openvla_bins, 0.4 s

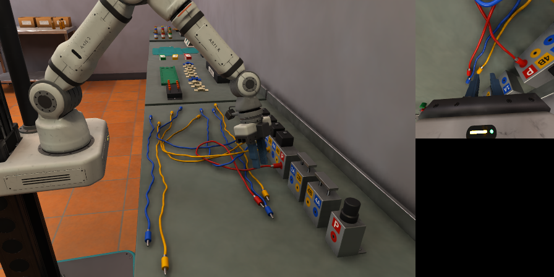R 150 67 867, 22 96 19, 73 -29 63, 24. Base. Camera 1377, 1 -90 -44

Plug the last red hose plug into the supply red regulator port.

123 151 101 127 175 151 56 128 128 128
